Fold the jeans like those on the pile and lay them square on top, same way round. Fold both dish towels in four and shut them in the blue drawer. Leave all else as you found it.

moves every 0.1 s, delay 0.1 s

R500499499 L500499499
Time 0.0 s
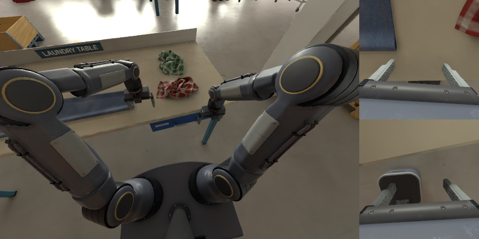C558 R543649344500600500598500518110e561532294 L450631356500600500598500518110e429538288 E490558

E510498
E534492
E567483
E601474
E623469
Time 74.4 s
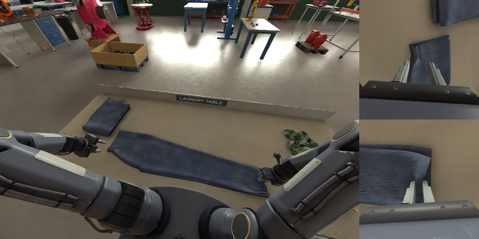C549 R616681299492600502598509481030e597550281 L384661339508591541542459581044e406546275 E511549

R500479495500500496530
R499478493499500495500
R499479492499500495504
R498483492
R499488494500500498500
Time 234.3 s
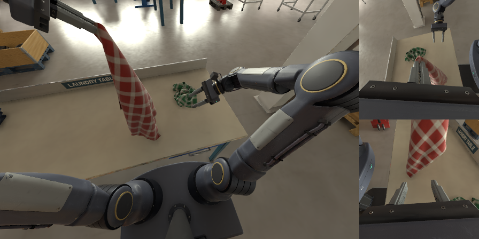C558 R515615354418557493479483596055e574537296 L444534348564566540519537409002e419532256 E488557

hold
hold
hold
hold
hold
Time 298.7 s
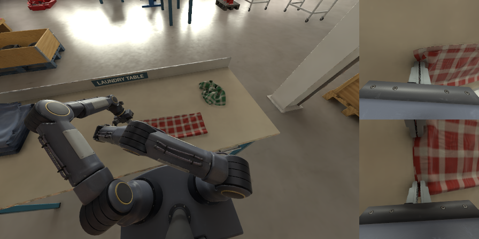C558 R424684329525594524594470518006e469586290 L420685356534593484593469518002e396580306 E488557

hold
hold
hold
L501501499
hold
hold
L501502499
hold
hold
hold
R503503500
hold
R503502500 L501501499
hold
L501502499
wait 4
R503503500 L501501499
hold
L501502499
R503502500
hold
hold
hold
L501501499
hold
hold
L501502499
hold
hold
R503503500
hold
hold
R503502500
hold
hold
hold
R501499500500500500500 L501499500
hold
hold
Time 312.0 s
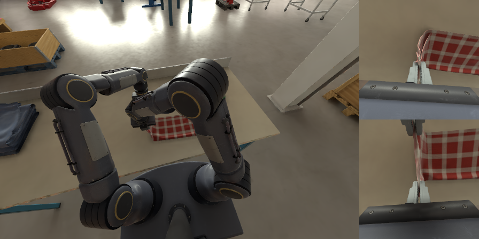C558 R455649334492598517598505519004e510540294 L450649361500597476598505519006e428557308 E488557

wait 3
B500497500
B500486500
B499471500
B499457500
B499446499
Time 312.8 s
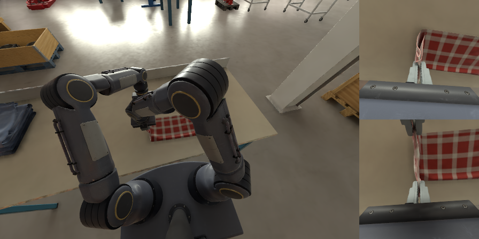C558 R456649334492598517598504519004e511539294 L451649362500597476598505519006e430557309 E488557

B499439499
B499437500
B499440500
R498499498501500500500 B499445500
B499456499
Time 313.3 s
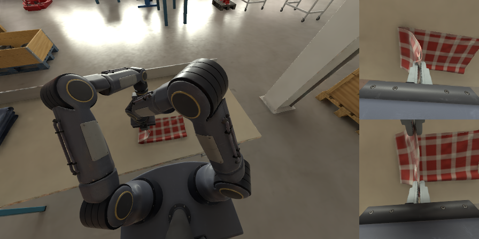C558 R454649334492598517598505519004e509540294 L450649361499597476598505519006e428557308 E488557

B499469499
B499483500
hold
hold
hold
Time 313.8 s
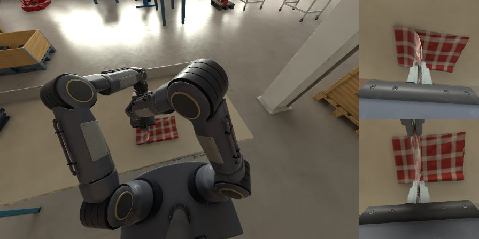C558 R454649334492598518598505519004e510539294 L450649361500597476598505519006e428557308 E488557

hold
hold
hold
hold
hold
R507501500500500502500 L507501500500500502500
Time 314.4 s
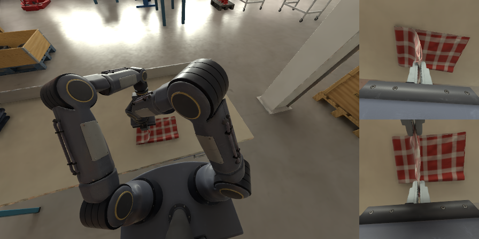C558 R455649334492598518598505519004e510539294 L450649361500597476598505519006e428557308 E488557

R513504501499500505500 L513504501499500505500
R521508503498500507500 L520508502499500507500
R524510504498500509500 L524510503499500509500
R525512504498500510500 L526512504499501509500
R524513503498500510500 L525513503499501510500
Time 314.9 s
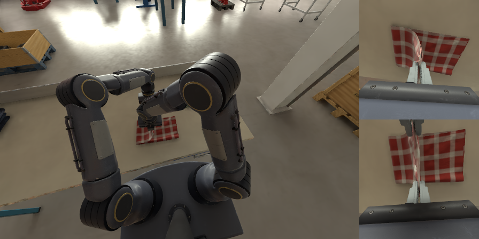C558 R463653335482597516597515518004e519538299 L458653363490596475597516519006e439561314 E488557

R523515503498500509500 L523515503498500510500
R522516503498500509500 L522516503498500509500
R521518503498500510500 L520518503498500509500
R519519503498500510500 L519519503499500509500
R518520502499500509500 L519520503499500509500
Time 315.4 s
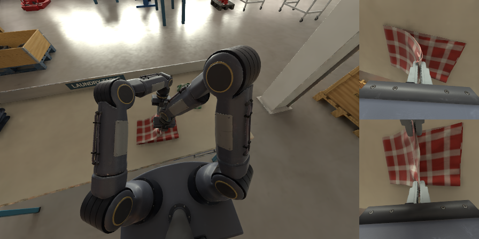C558 R474661338465593512593532517004e533541313 L469661365474592471593532518006e455571320 E488557

R518521502499500509500 L518521502498500509500
R517522502498500509500 L517522502498500509500
R516522502498500509500 L516522502499501509500
R516522502498500509500 L515523502499500509500
R514521501498500508500 L514522501499500508500
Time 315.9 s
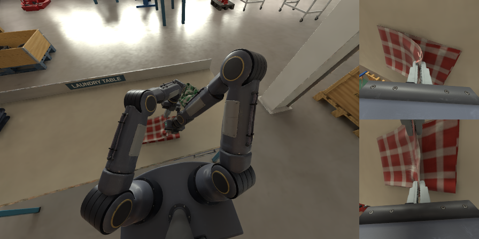C558 R482673339451587509587547516004e550555329 L478673367459586469587547516006e470588324 E488557

R511518500499500506500 L510519501499500506500
R507512500499500504500 L507513500499500504500
R503505499 L502506499
R501502499500500501500
L499499499
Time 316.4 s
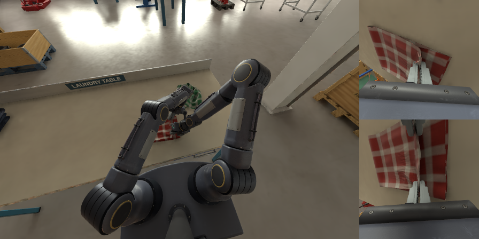C558 R487679340444583508582554515004e560564335 L482680367452582467582554516005e475599324 E488557

hold
hold
hold
R498499498 L498499498
L497499498
R498499498
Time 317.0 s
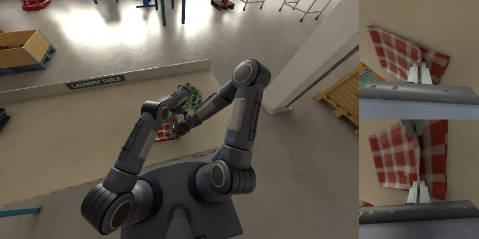C558 R486679340444582508582555515004e559564335 L482680367453582467583554516005e475598324 E488557

hold
hold
hold
R505499499500500500490 L505499499500501501490
R510498500500500499520 L510499500500501501518
R509498499 L509500499
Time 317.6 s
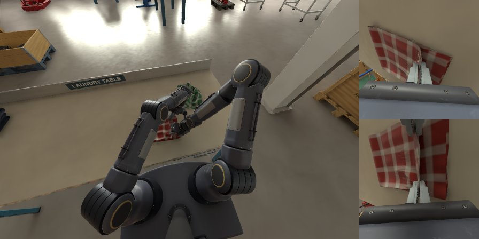C558 R488679340444582508582555515004e562564335 L483680367452581467582555515005e477600324 E488557

hold
hold
hold
hold
hold
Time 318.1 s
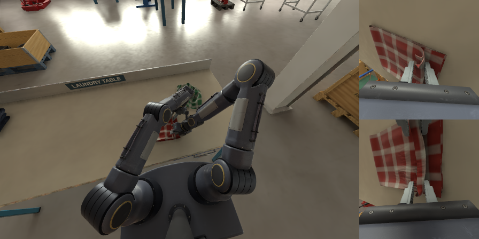C558 R489679340444583508583554515024e562563335 L484680367452581467582555515023e478601324 E488557

hold
hold
R500500499501500496503 L500499499501500496503
R501500500502500492507 L501500500502500492508
R501500500503500488500 L502500500503499487500
R503501500503500485512 L503501499504499484507
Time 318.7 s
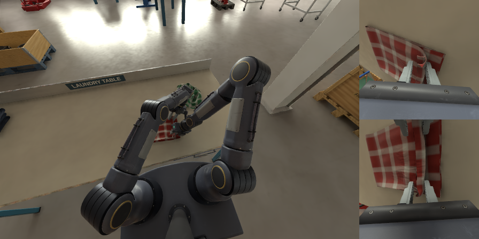C558 R490679340452587510587546516031e551558332 L485680368460586469587546516031e474595324 E488557

R505501501503500483500 L505501500504500482500
R506500501504500483500 L506501500504500482500
R509501501504500484500 L509501501504500484500
R513501502503500484500 L513500502503499485500
R520501504503500486500 L520501503503500486500
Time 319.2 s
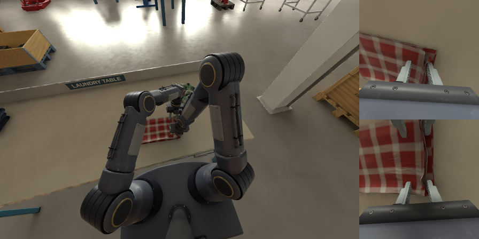C558 R494680341479597515597518519036e524548319 L490681369487596475597518519035e462586325 E488557

R526501505503500488503 L526501505502500487503
R528501504502500492500 L528501505502500492500
R526500504501500495500 L527500504501500495500
R522499503501500497500 L523498503501500497500
R517497502501500497500 L515496502501500498500
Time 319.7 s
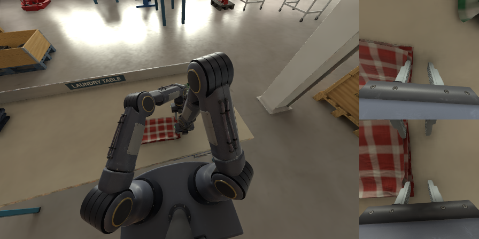C558 R507681344492598518598505519039e520547316 L502682371501597477598504519038e464589326 E488557

R512491501 L510491501501500498500
R509485500500500498500 L507484500500500498500
R508478499500500498500 L505476500500500498500
R506474498 L504472500e496489497
R503476498501500499500 L502474500501500499500e493490498
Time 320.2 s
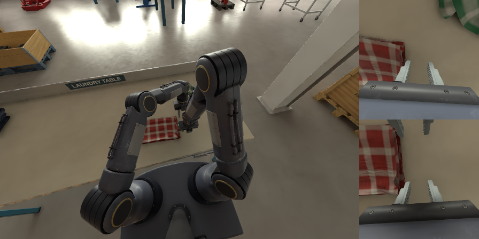C558 R512672344495598518598502519039e526541310 L506673372504597478598501519038e464585324 E488557

R501482498 L501481499500500499500e496492497
R500490499500500499500 L499489499e498496498
hold
hold
hold
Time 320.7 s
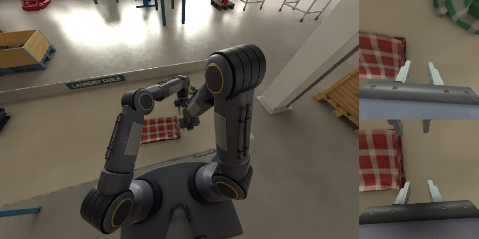C558 R512668344496598519598500519039e528538305 L507668372505597478598500519038e463583324 E488557

hold
B495501500
B486501501
B476502502
B466503503
B456505503
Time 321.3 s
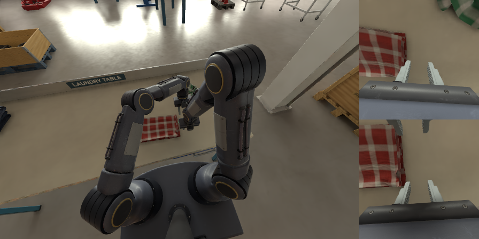C558 R513668343496598518598500519039e528538302 L507668371504597478598500519038e463582321 E488557

B449505504
B442506504
B437506505
B431507505
B429507506
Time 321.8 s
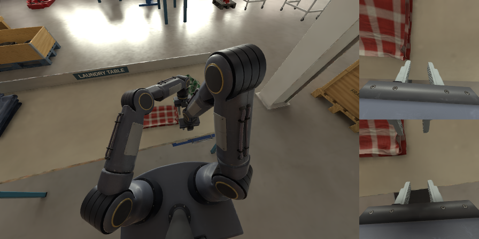C558 R512668344496598518598500519039e528538301 L507668372505597478598500519038e463583319 E488557

B429507505
B428507506
B431507505
B432507505
B438506505
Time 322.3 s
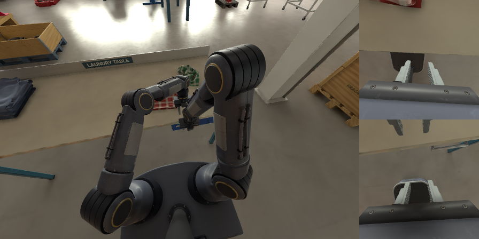C558 R512668344496598519598500519039e528538302 L507668372505597478598500519038e463583321 E488557

B444505505
B450505504
B460504503
B469503502
B478502502
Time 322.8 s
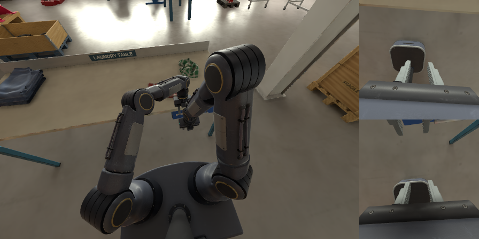C558 R512668345496598519598500519039e528538305 L507668373505597478598500519038e463583324 E488557

B489501501
hold
hold
R503502502502497500500 L496497499500499500500 B500500500
R507503504505493499500 L492493496501497500500
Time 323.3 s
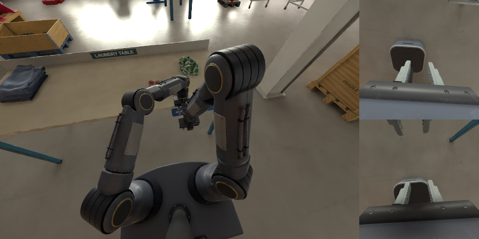C558 R512668344496598519598500519039e528538306 L507668372505597478598500519038e462583324 E488557

R512506508508489498500 L486490496502495500500
R514509512509487498497 L483490497502494501503
R516511514510486498500 L482490497501494501500
R516511515511485498500 L483489496501494500504
R515512514511485498500 L481489496501494500500
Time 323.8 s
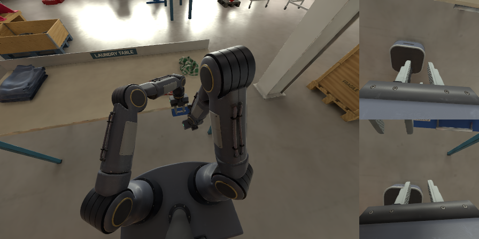C558 R519672350493595532592493539036e524542311 L499663371505598481596500528042e455574321 E488557

R514512515510486497500 L481490496501494501500
R514513516510486497500 L481491496501494501500
R514513516510486498500 L482491496502493501500
R515514516510486497500 L481491496502491501500
R516515517511487495500 L481491495502488501500
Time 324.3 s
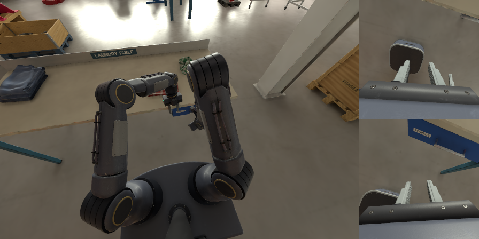C558 R527679359487588546578481559036e517554322 L490659369507599484592500539042e448566318 E488557

R516517518511488493500 L480492494502487502500
R517519520512488493500 L480492493502486502503
R517520521512488493500 L480492491502485502500
R517521521511488493500e488548522 L479493491502485502500
R515520521511488493500 L480493491503485502500
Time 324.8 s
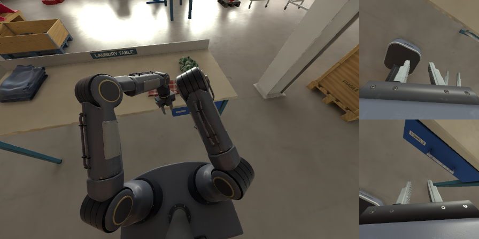C558 R535689369485579559561460569036e509575334 L480655366507599489580501560046e443558311 E488557

R514520521512488493500 L480494491503485502500
R512519521512488493500 L482494491502485502500
R510518521511488492500 L483495492502485502500
R509517521511490491500 L484495493502484502500
R508515520511492491500 L485495493501484502500
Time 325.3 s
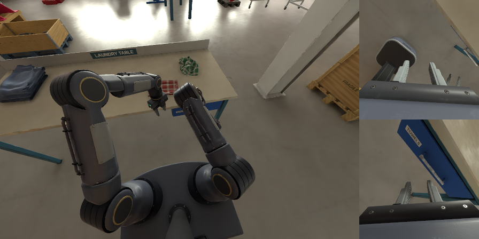C558 R542700381481569570539440570036e508597341 L470652362506600496560500580045e439550304 E488557

R506514520512493490500 L486496493500483502500
R506514520512493489500 L486496494501482502500
R505513520511493489500 L486497494501482502500
R505513520511493490500 L487496494501482502503
R504512520511494490500e497535496 L488497494500482501500
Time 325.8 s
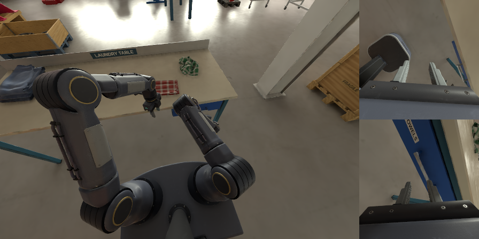C558 R545707392482557580517422560036e507614341 L463651360503600498533501594045e439546300 E488557

R503512520511494489500e499532496 L489497494500483501500
R501511520512493489500e506527499 L488498494501483502500
R501511519511493490500e514520503 L490498495501483502500e500497496
R500508515509495492500e513512504 L493499496500486502500
R499504510506497494500e510508503 L495499497500491501500
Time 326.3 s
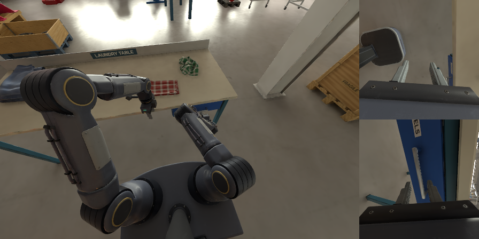C558 R546714402481544588496410544036e510627341 L457650357501600500502500600048e439544297 E488557

R499502504503498497500e504504501 L497499498500495501500
Re503502501
hold
hold
R499501504
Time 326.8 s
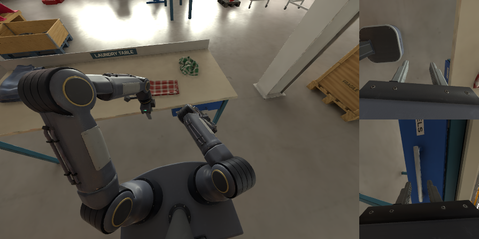C558 R545715404481541589491409540036e512628342 L456650357500600500496500600048e440544297 E488557

R498503509e509500504
R497506515e515498507
R496508518e515501506
R496509520
R495508519
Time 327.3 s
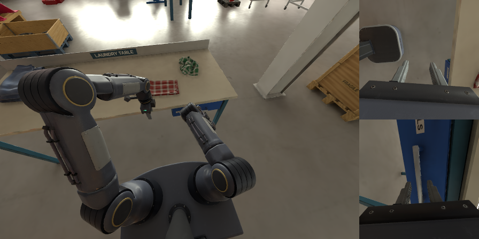C558 R544718411481541589491409540036e517628344 L456650357500600500496500600048e440544297 E488557

R497506515
R497504511
R499502505
hold
R500499499501500500500
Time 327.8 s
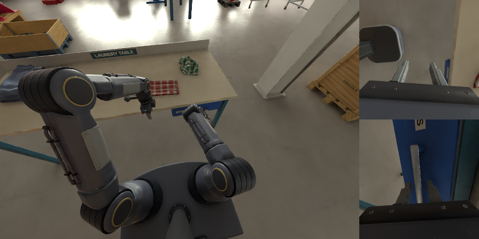C558 R543721417481541589491409540036e519630344 L456650357500600500496500600048e440544297 E488557

R499499499501500500464
hold
R500499499
hold
hold
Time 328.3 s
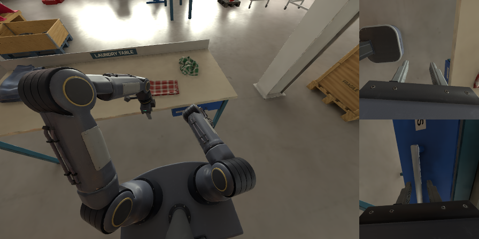C558 R543721417481540589491408539021e518631344 L456650357500600500496500600048e440544297 E488557

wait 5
R501497500
hold
R501497501
hold
hold
R501497500
R501497498
R502497496
R502497493
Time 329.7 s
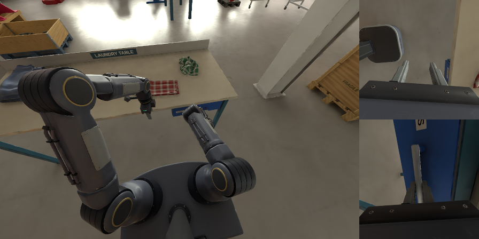C558 R543721417481541589492409540014e518630343 L456650357500600500496500600048e440544296 E488557

R503497490
R504497485
R505497480
R506498475
R507499471
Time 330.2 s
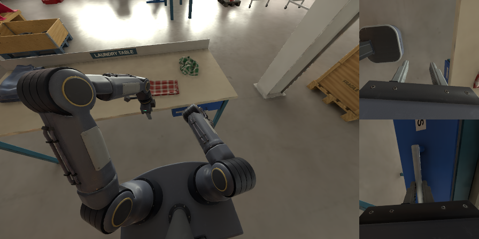C558 R543720414480539590492408539014e518630343 L456650356500600500496500600048e440543295 E488557

R507500468
R508500467
R508500466
R509500464
R509500463
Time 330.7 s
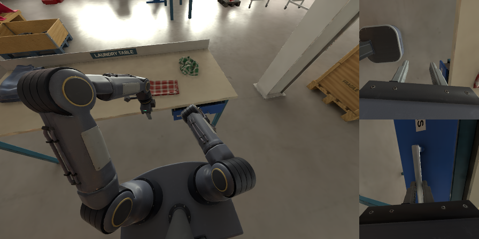C558 R546720401480539590492408538014e517631342 L456650357500600500496500600048e440544296 E488557

R509501463
R506501467
R498500507500500500500
hold
R497498514
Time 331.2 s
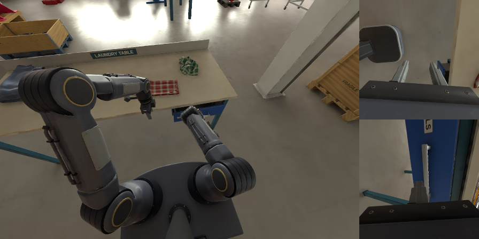C558 R548720395481539590492408539000e516631343 L456650357500600500496500600048e440544297 E488557

hold
hold
R500497499497500499510
R500495499493500499518
R499492498490500498500
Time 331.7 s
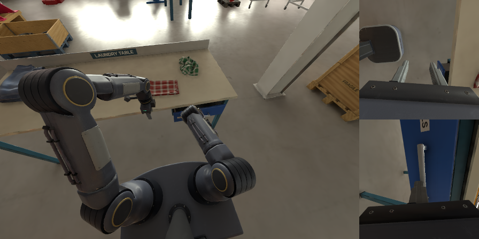C558 R548720395481543588491409541000e516629343 L456650357500600500496500600048e440544297 E488557

R499492497487500497527
R499493497486500497500
R500494498485500497500
R500495499485500497500
R499495501485500497500
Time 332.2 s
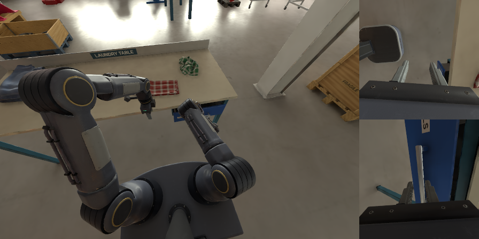C558 R548717394483563576487422562027e512615344 L456650357500600500496500600048e440544297 E488557

R499496503485500497500
R499496505486500497500
R500497504489500497500
R500498503492500498500
hold
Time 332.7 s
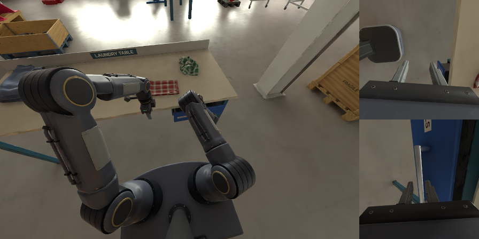C558 R547715396487580559483439578027e514604344 L456650357500600500496500600048e440544297 E488557

hold
hold
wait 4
R500500499
hold
hold
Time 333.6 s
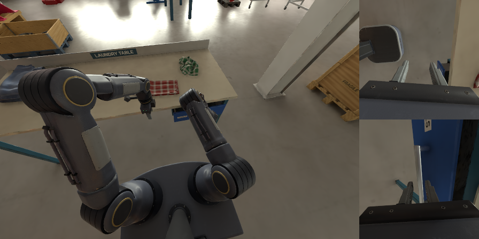C558 R547716396487581558483441579027e514604344 L456650357500600500496500600048e440544297 E488557

R500499499
hold
R500501501
R499504503
R498508505e498511500
R498510507500500500497e501511501
R498510508e501512501
